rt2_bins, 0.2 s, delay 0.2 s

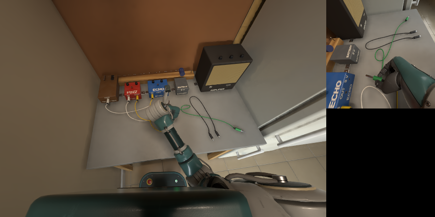R 491 -43 64, 65 21 -73, -13 -92 -38, 2, tips 15 35 124, 16 58 125, 7 45 63, -10 43 56, -22 41 51. Base. Head -1 59. Camera 120 -3 670, 51 -1 -86, -2 -100 0

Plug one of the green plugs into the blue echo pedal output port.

0 141 134 121 132 128 146 255 128 130 127 128 127 127 128 128 128 128 128 128 128 128 128 128 128 128 128 128
